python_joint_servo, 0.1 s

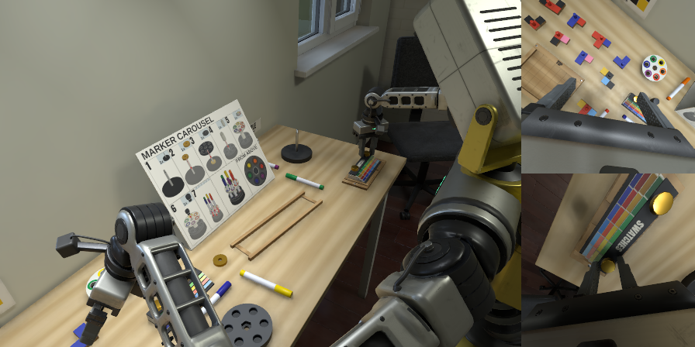R joints 78 74 -90 77 -91 78 -140, 433 -509 50, 0 0 -100, 60 80 0, 32. L joints 52 70 -30 99 -122 94 45, 491 478 222, 43 25 -87, 50 -87 0, 110. Torso joints 364. Base. Camera 46 621 732, 51 -66 -56, -80 -60 -3
right.servo_j([1.370, 1.288, -1.574, 1.335, -1.581, 1.365, -2.451])
right.gripper.move(0.032)
left.servo_j([0.913, 1.228, -0.532, 1.731, -2.125, 1.644, 0.777])
left.gripper.move(0.110)
torso.move(0.364)
base.move(0.000, 0.000, 0.000)

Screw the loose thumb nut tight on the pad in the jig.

right.servo_j([1.370, 1.290, -1.573, 1.340, -1.582, 1.365, -2.448])
right.gripper.move(0.019)
